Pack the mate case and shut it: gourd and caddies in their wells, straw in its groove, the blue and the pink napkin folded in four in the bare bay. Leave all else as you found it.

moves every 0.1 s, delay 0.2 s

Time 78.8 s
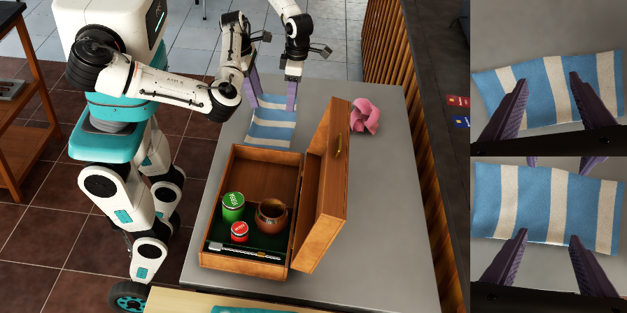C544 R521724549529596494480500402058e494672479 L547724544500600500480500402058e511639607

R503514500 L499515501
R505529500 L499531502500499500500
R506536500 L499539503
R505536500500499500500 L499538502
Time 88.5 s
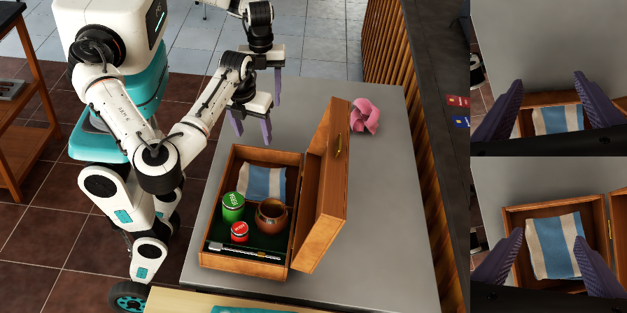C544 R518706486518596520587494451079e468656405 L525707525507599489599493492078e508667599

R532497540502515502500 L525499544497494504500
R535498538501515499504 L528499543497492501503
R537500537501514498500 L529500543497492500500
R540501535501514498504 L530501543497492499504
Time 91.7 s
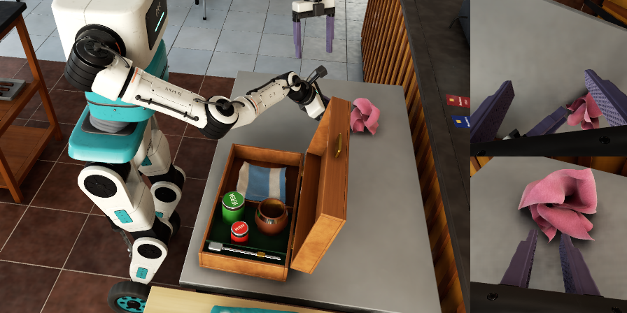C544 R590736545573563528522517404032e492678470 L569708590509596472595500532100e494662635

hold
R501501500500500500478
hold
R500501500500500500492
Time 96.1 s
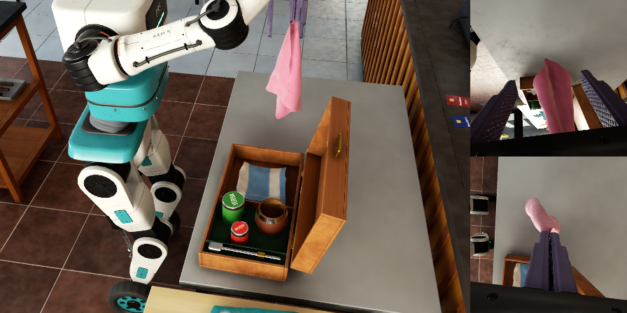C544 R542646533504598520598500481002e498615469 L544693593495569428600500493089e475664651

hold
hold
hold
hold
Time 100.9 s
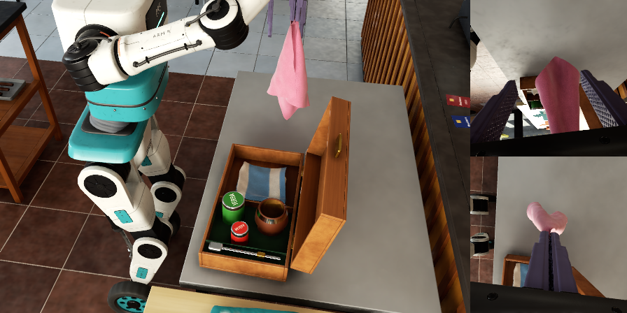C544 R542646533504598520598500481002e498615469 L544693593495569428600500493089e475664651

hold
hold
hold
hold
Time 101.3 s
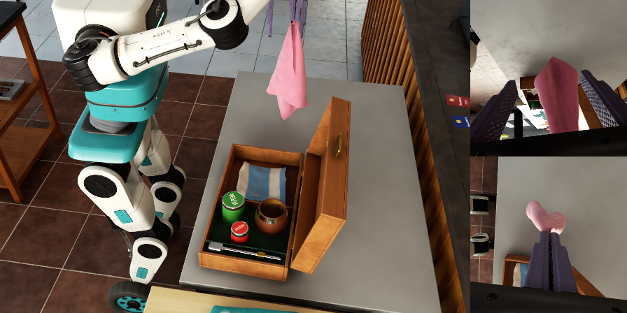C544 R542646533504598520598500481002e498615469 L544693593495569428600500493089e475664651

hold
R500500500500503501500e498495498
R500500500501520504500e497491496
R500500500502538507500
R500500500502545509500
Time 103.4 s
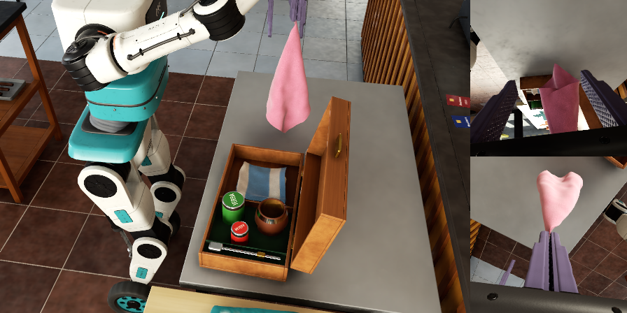C544 R542646533503598520401506487002e495609466 L544693593495569428600500493089e475664651

R500498500519499503500
R500497501519499503500
R500497500518499503500
R500499499511499502500
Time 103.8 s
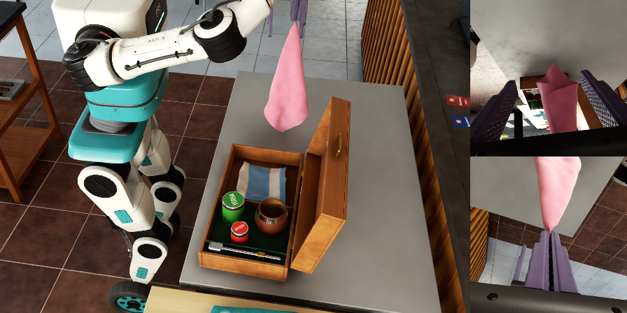C544 R542645533500590543400502496002e496615453 L544693593495569428600500493089e475664651

hold
R499500502501500500500
hold
R500500499 L500500500
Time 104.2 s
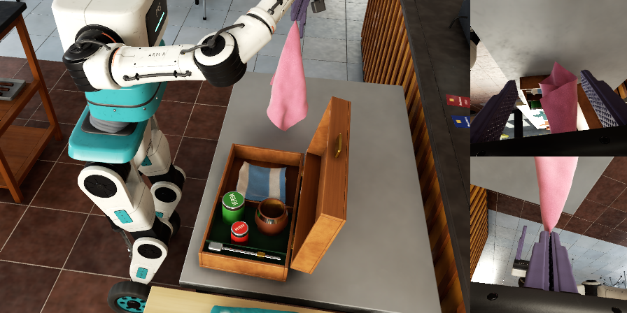C544 R542644533497581558400500495002e496622446 L544693593495569428600500493089e475664651

hold
hold
hold
hold
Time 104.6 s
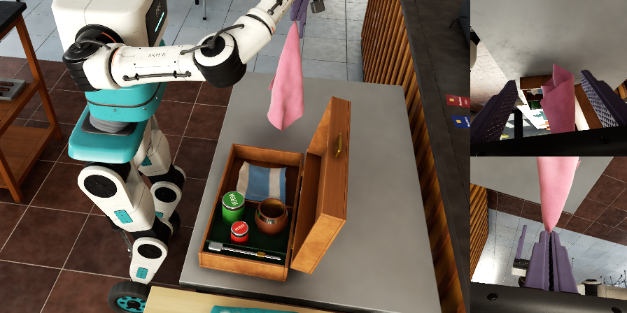C544 R542644533497581558400500495002e496622445 L544693593495569428600500493089e475664651

hold
hold
hold
hold
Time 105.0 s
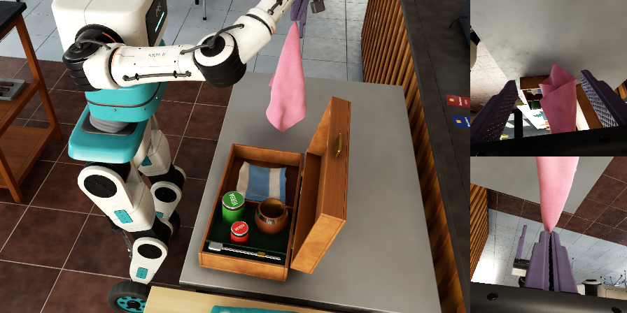C544 R542644533497581558400500495002e496622445 L544693593495569428600500493089e475664651

hold
hold
hold
hold
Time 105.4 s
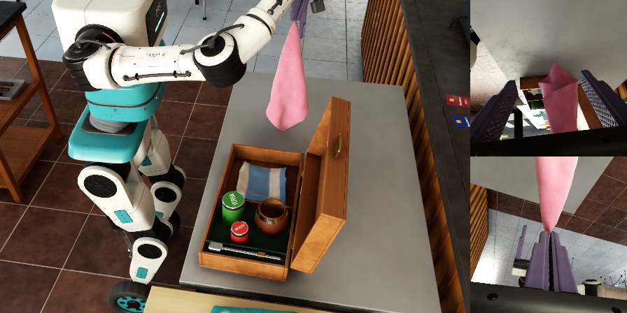C544 R542644533497581558400500495002e496622445 L544693593495569428600500493089e475664651

hold
hold
hold
hold
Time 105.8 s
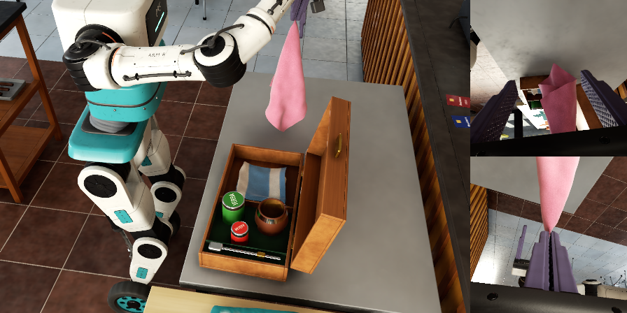C544 R542644533497581558400500495002e496622445 L544693593495569428600500493089e475664651

hold
hold
hold
R507500499500505500500 L500500500499515485500
R515500497500510500500 L500500500498530470500
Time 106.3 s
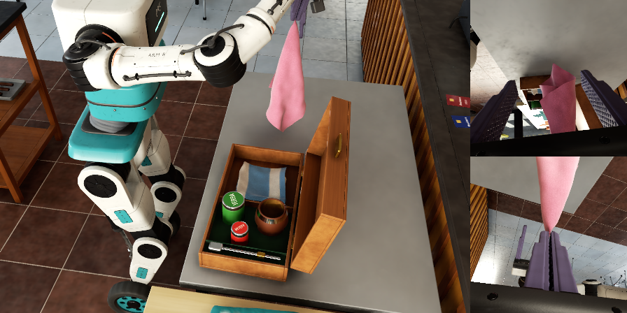C544 R542644533497581558400500495002e496622445 L544693593495569428600500493089e475664651

R517500496500512500500 L500500500497535464500
R517500497500512500500 L500500500497535464500
R517500497500511500500 L500500500497535464500
R517499497500511500500 L500500500497535464500
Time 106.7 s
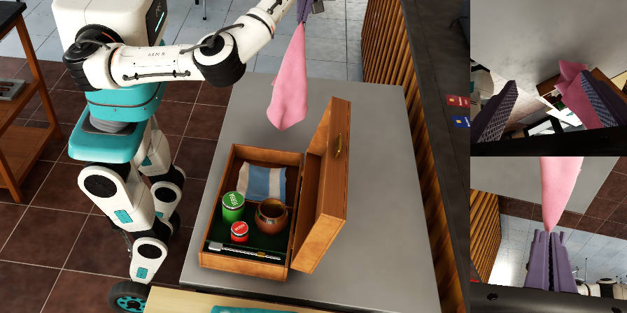C544 R547644532504581558400500507002e496622445 L544693593495570429585465460089e475665650

R517500496500512500500 L500500500496535464500
R516500496500512499500 L500500500496535464500
R517500496500511499500e498493499 L500500500497535464500
R517499497500511500500 L500500500497535464500
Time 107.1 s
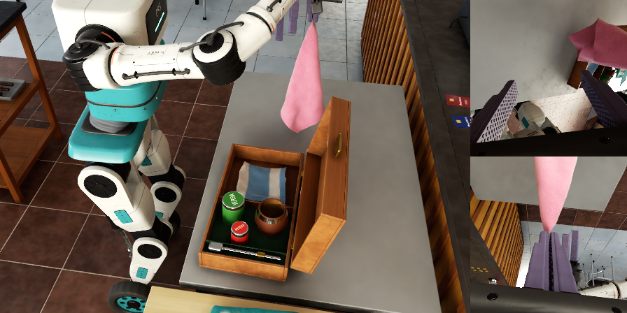C544 R554644531514581557403499524002e496621445 L544693593495570428524431431089e475667649

R516500496500512500500 L500500500497535464500
R515500496500511500500 L500501498498532466495
R509500497500506500500 L500501487501517475500
R503500500 L500501476503499485489e484507507
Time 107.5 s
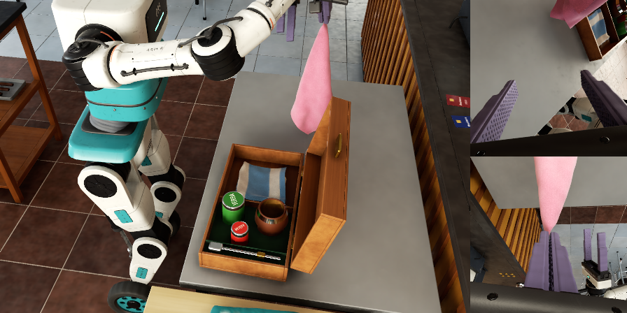C544 R562644529523581553409500541002e495618446 L544693593495570428450436441089e476669648

R500500500500501499500 L499501470504490489500e480507509
L498501468504489489495
L498501468504489489500
L499500468504489489494
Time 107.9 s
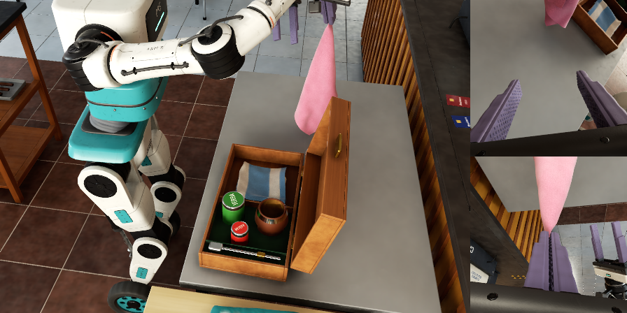C544 R564644529527581552411500546002e495618446 L544694584509573432430457443078e470671650

L499500469504489489500
R500500500 L499500468504489489494
L498500468504489488500
L498500469504489488494
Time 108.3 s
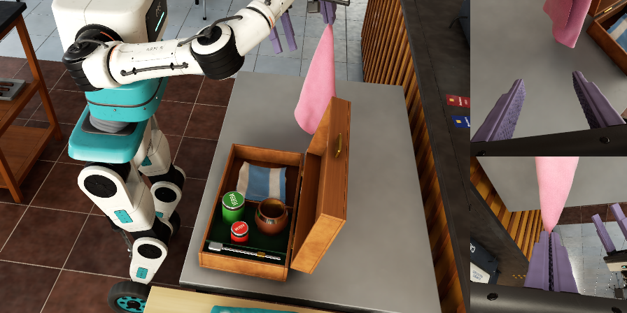C544 R564644529527581552411500546002e495618446 L543694570533574441435473429067e466672652

L499500469504489489500
L499499469504489489495
L499498471504489489500
L499498475503490490500
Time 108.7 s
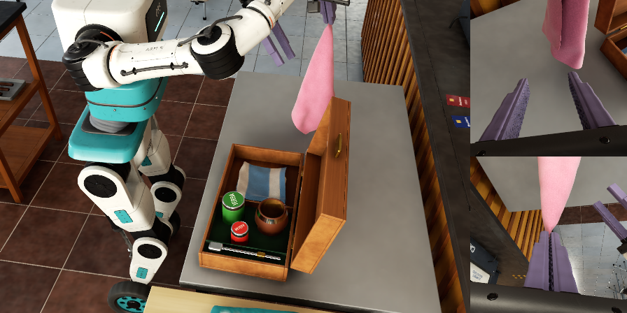C544 R564644529527581552411500546002e495618446 L542694556554570454444489418055e471679646

L499498485502494494500
L500499495
hold
hold
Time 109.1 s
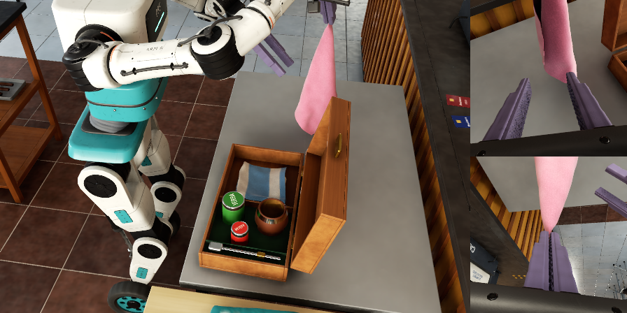C544 R564644529527581552411500546002e495618446 L542693545568564465455500411050e479687632

hold
hold
hold
hold
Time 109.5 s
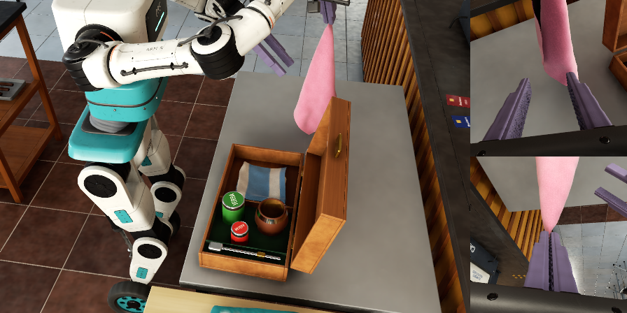C544 R564644529527581552411500546002e495618446 L542693545569564465455500411050e479687632

hold
hold
hold
hold
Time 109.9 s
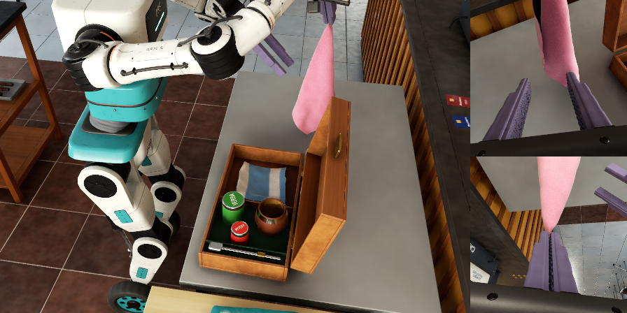C544 R564644529527581552411500546002e495618446 L542693545569564465455500411050e479687632

hold
hold
hold
hold
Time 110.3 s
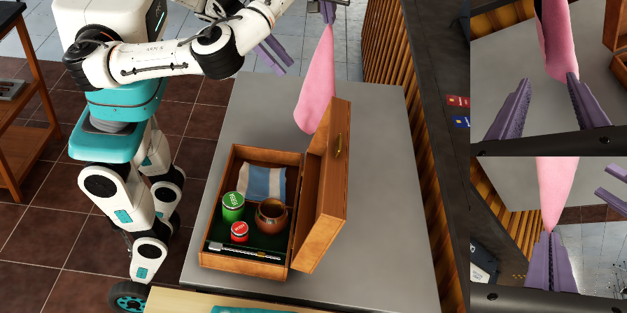C544 R564644529527581552411500546002e495618446 L542693545569564465455500411050e479687632

hold
L509507495500504499488
L518515490499509499477
L521518489499510499500
L521515490499509498474
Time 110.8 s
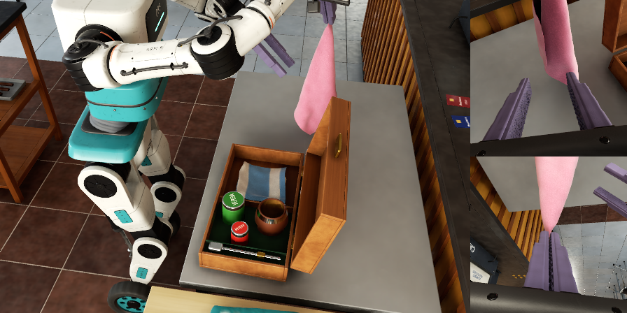C544 R564644529527581552411500546002e495618446 L544695545568564464453500412050e479688632

L520511492499506499500
L519507494500502500476
L516504496
L513503497500500499500
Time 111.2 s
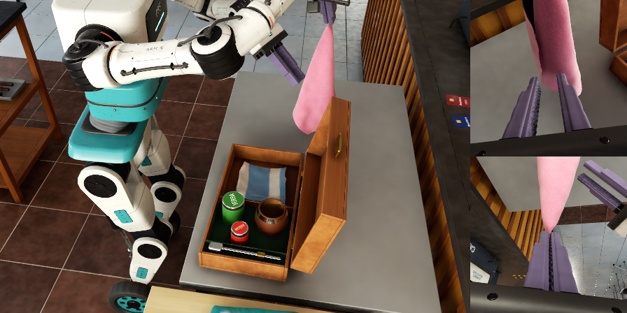C544 R564644529527581552411500546002e495618446 L553701541564563455442500418024e478688633

L508502498
L505501499
L503500499
L502500500
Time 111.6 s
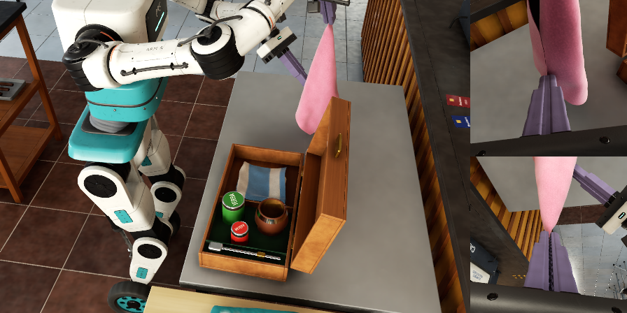C544 R564644529527581552411500546002e495618446 L558703539564562455442500418000e480688630

L501500500
hold
hold
hold
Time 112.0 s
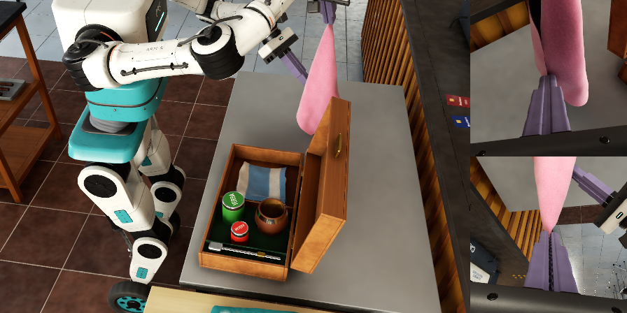C544 R564644529527581552411500546002e495618446 L559703539564562455442500418000e481688630

hold
hold
hold
L498500501500500500524
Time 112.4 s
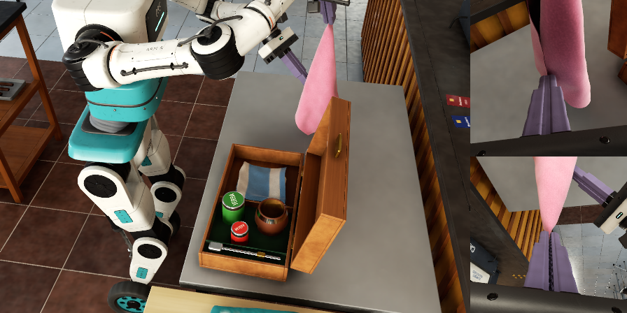C544 R564644529527581552411500546002e495618446 L559703539564562455442500418000e481688630

L496499501
L496499501
L496499501
L496499500
L497499500
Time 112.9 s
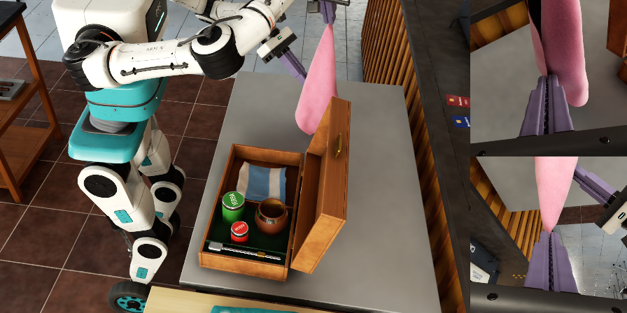C544 R564644529527581552411500546002e495618446 L558703539564562455442501418013e480688631

hold
hold
hold
hold
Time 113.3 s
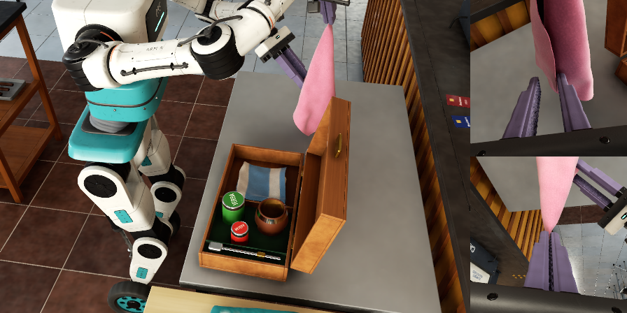C544 R564644529527581552411500546002e495618446 L557702539564562455442501418024e480688631

hold
hold
hold
hold
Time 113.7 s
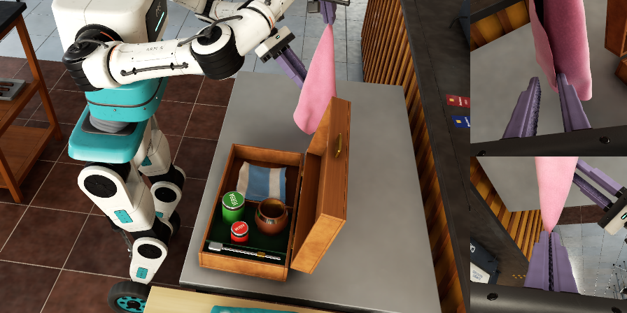C544 R564644529527581552411500546002e495618446 L557702540564562455442500418024e480688631

hold
hold
hold
hold
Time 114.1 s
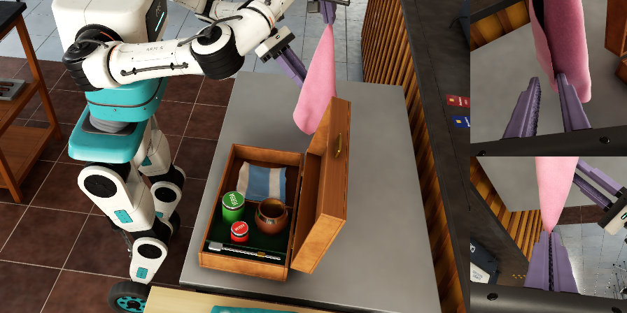C544 R564644529527581552411500546002e495618446 L557702540564562455442500418024e480688631

hold
hold
hold
hold
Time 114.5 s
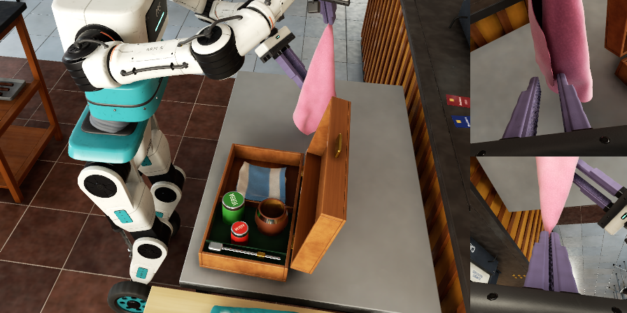C544 R564644529527581552411500546002e495618446 L557702539564562455442500418024e480688631

hold
hold
hold
hold
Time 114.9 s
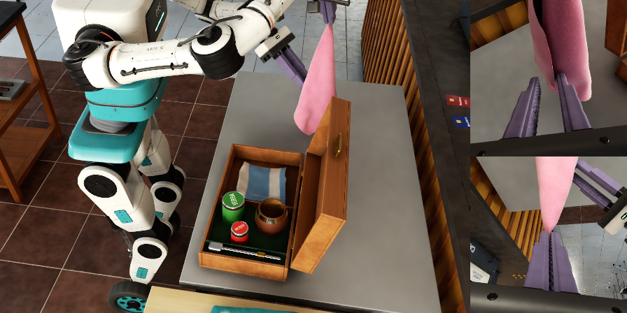C544 R564644529527581552411500546002e495618446 L557702539564562455442500418024e480688631

hold
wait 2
L503502501
L507503501
L506502501
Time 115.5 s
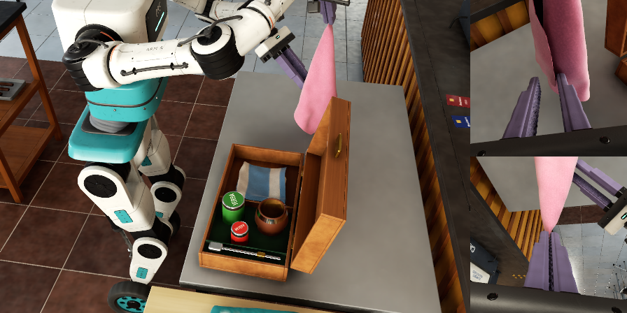C544 R564644529527581552411500546002e495618446 L557702539564562455442500418024e480688631

L503500500500500500476
hold
L501500500
hold
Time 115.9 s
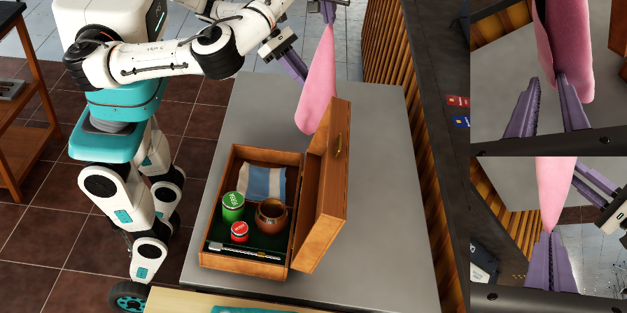C544 R564644529527581552411500546002e495618446 L559703540564562455442500418024e480688631

L499500500
hold
hold
hold
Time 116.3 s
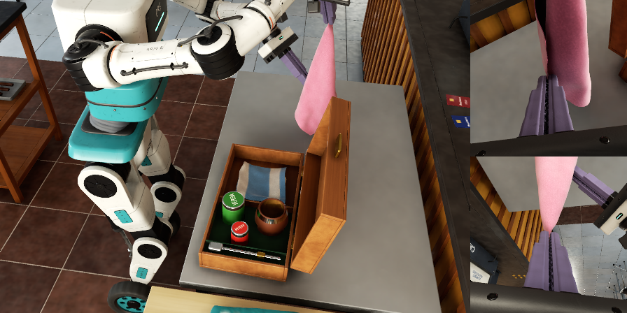C544 R564644529527581552411500546002e495618446 L559703540564562455442500418002e480688631

hold
hold
hold
hold
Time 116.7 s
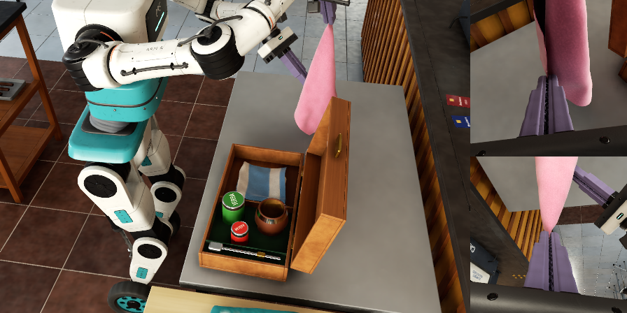C544 R564644529527581552411500546002e495618446 L559703540564562455442500418002e480688631

hold
hold
hold
hold
hold
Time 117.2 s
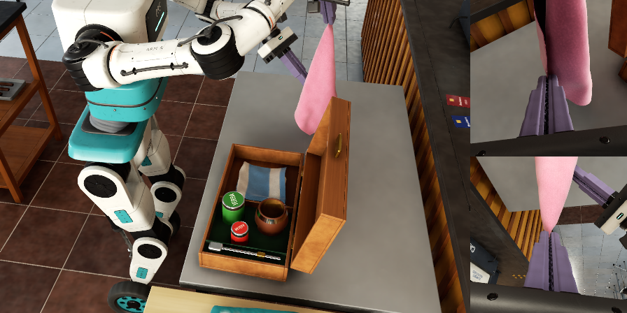C544 R564644529527581552411500546002e495618446 L559703540564562455442500418002e480688631

R500505498498496500500 L502495505505505502500
R499510497497492499500 L505490511511511504500
R499512497497491498500 L506488513513513505500
R499512496497491497500 L506489513513512506500
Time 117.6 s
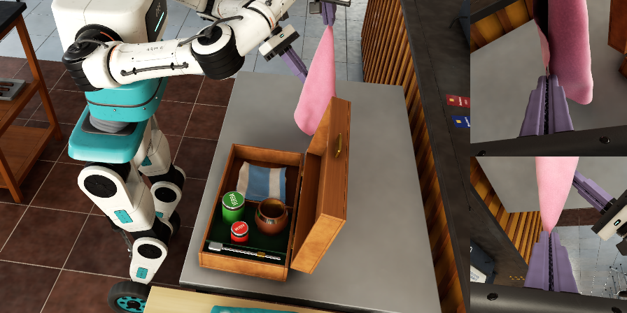C544 R564646528525582551409501542002e496618446 L560702541561566455438504422002e481686631

R499512496497491497500 L505489513513512505500
R499512496496491498500 L505488513513512505500
R499511495496492498500 L506489514513512505500
R499512496497491498500 L506489515513512505500
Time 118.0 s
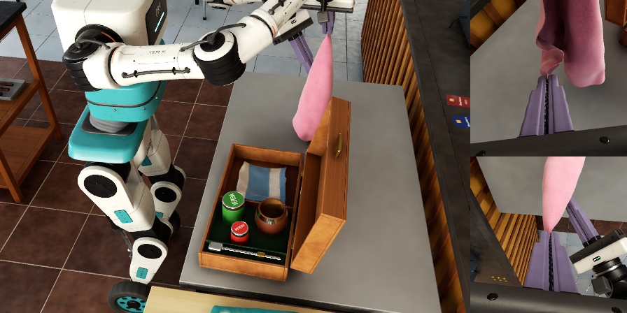C544 R563651527521583551405507529002e496621446 L562697547547579459424512436002e490675631

R499512496497491498500 L505488514513512505500
R499512496497491498500 L506487514513512505500
R499512496496491498500 L506488515513512505500
R499512496496492498500 L506488515513512505500
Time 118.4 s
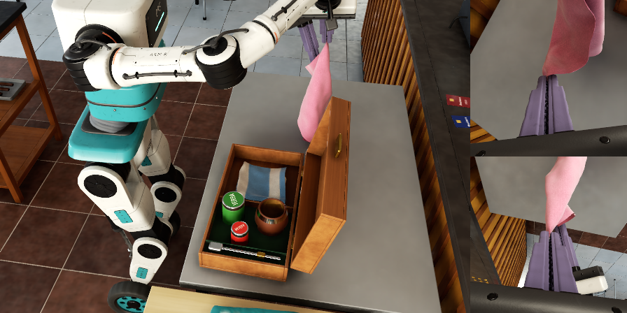C544 R563656525517585549402511516002e497624446 L565692554533589468413516454002e498666627

R499512496497492498500 L506488515513512505500
R499512495497491498500 L506487515513512505500
R499511495496491498500 L506487515513512504500e511472486
R499511496496491497500 L506487516513513504500e509465489
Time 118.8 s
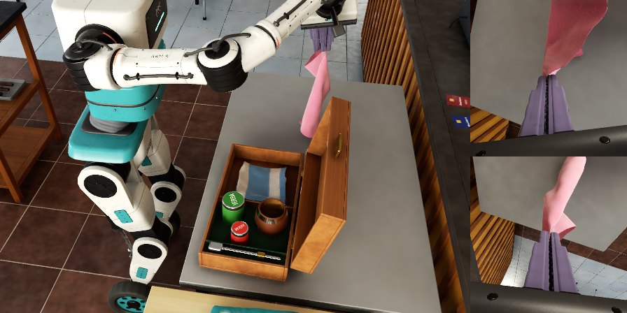C544 R563662523514587547401515502002e498626446 L567686560520596481404515475002e504656621

R499512496497491497500 L506487516513512504500e507464489
R500513495497491498500e499502499 L507487515513512505500e506465485
R500512495497491498500e501502502 L507486516513512505500e504466483
R499511496496491498500 L507486516513512504500e503469482
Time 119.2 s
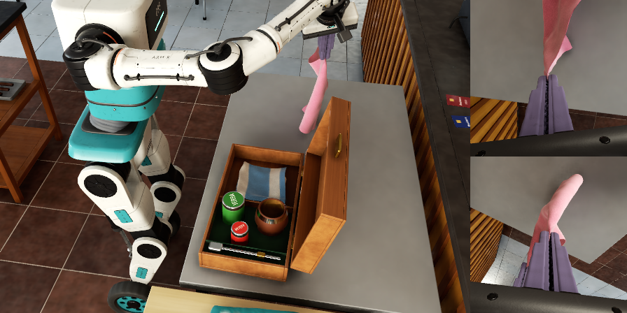C544 R562667521511589544403518487002e498628447 L570681567511599497401511496002e508642616

R499511496496492498500 L507486516513512504500e501471481
R499511496497492498500 L507487515512512504500e501474479
R500507497498495499500 L505491509508507503500e499485485
R500502499 L502496503503502501500
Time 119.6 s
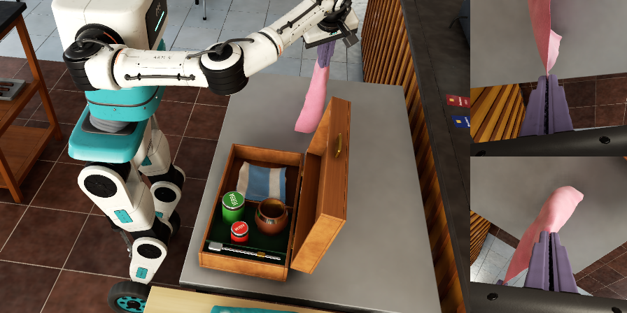C544 R562672519508591541406520474002e498629447 L573675574505599515401502515002e510628607

hold
hold
L500501500
hold
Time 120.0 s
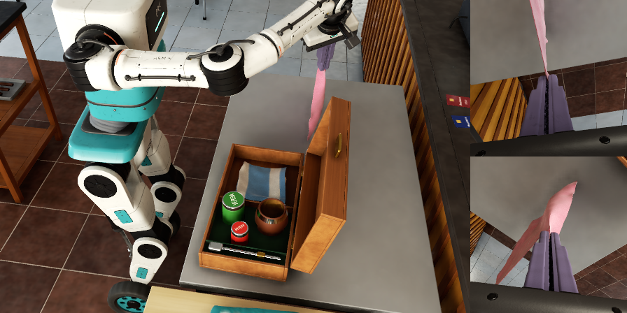C544 R562673519508591540407521471002e499629448 L573673576504598520402500519002e510624603

L500501501
L500501501
hold
hold
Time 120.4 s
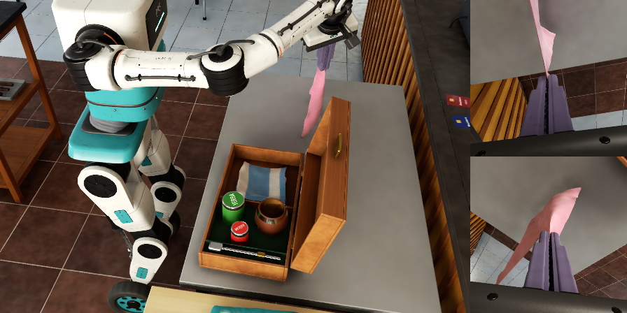C544 R562673519508591540407521471002e499629448 L573673576504598520402500519002e510624603

hold
hold
hold
hold
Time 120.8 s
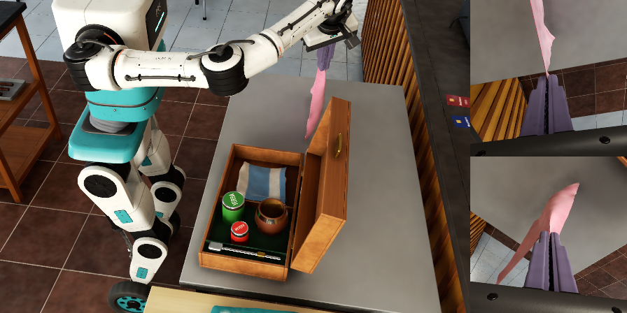C544 R562673519508591540407521471002e499629448 L573673576504598520402500519002e510624604

hold
hold
hold
hold
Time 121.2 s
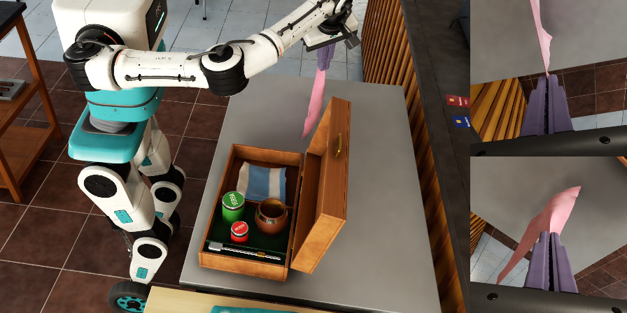C544 R562673519508591540407521471002e499629448 L573673576504598520402500519002e510624604

hold
hold
hold
hold
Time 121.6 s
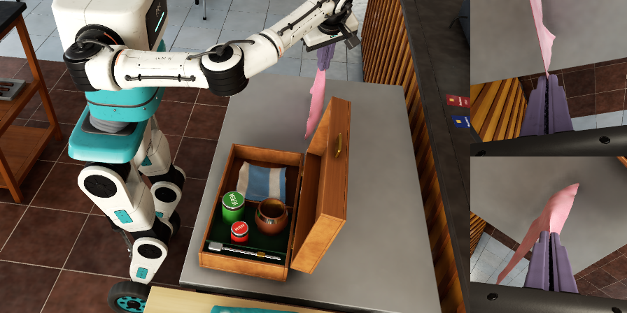C544 R562673519508591540407521471002e499629448 L573673576504598520402500519002e510624604

hold
hold
hold
hold
